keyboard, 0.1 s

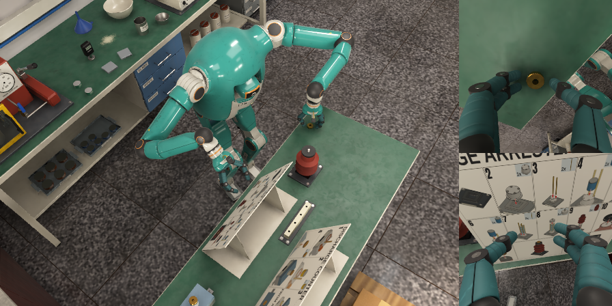R -64 1336 780, 55 65 -52, -68 -1 -73, 59, tips 0 -39 145, 12 38 147, -12 37 146. L 270 1508 1193, 0 100 0, -99 0 12, 45, tips 0 31 145, 12 -30 146, -12 -30 146. Base. Camera 1531, -7 82 57, 100 8 0

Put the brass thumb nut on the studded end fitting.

L> x9
